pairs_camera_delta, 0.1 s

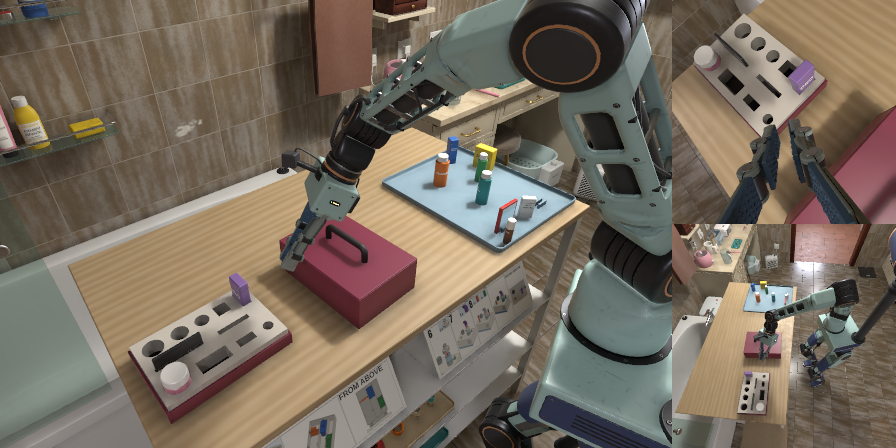R -82 58 827, -47 77 43, -17 -56 81, 14. Base. Camera 706, -3 -80 -60

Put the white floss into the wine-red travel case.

position x=+45 y=-19 z=+19 rotation rx=-0.1 ry=+7.9 rz=+4.5 grip=+40
